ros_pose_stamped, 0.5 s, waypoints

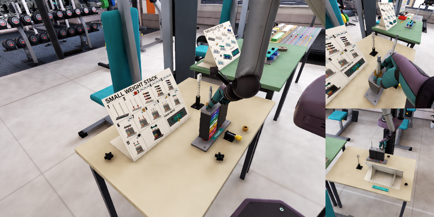R 439 121 209, 49 20 -85, 40 -92 2, 11, tips 16 28 124, 15 65 125, 7 45 63, -10 43 56, -22 41 51. Base. Camera 47 680 640, 66 -51 -56, -64 -77 -5
pose: {position: {x: 0.4390, y: 0.1214, z: 0.2086}, orientation: {x: -0.940, y: -0.200, z: -0.274, w: 0.050}}
gripper: {position: 0.0115}
thumb: {thumb_x: 0.0164, thumb_y: 0.0281, thumb_z: 0.1244}
index: {index_x: 0.0150, index_y: 0.0646, index_z: 0.1249}
middle: {middle_x: 0.0067, middle_y: 0.0446, middle_z: 0.0629}
ring: {ring_x: -0.0100, ring_y: 0.0425, ring_z: 0.0560}
little: {little_x: -0.0217, little_y: 0.0415, little_z: 0.0507}
base: {forward: 0.0000, left: 0.0000, turn_left: 0.000}

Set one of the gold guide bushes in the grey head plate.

pose: {position: {x: 0.4396, y: 0.1216, z: 0.2057}, orientation: {x: -0.940, y: -0.200, z: -0.272, w: 0.050}}
gripper: {position: 0.0168}
thumb: {thumb_x: 0.0166, thumb_y: 0.0233, thumb_z: 0.1246}
index: {index_x: 0.0152, index_y: 0.0691, index_z: 0.1250}
middle: {middle_x: 0.0067, middle_y: 0.0447, middle_z: 0.0629}
ring: {ring_x: -0.0105, ring_y: 0.0420, ring_z: 0.0566}
little: {little_x: -0.0214, little_y: 0.0415, little_z: 0.0506}
base: {forward: 0.0001, left: -0.0002, turn_left: 0.000}
